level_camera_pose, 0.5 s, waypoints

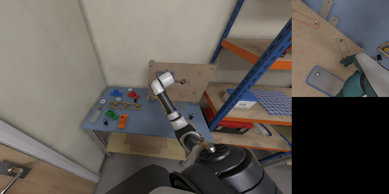R 152 397 656, 13 0 99, -3 100 0, 96, tips 15 -13 123, 24 106 124, 6 106 125, -10 40 66, -21 39 59. Base. Head -30 42. Camera 1544, 0 67 74, 100 0 0
R538599414513500599497600500096t500500500i500500500m500500500r500500500l500500500 B500500500 E500500

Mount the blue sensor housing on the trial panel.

R540599405524498597480598507069t500516502i500483501m500483500
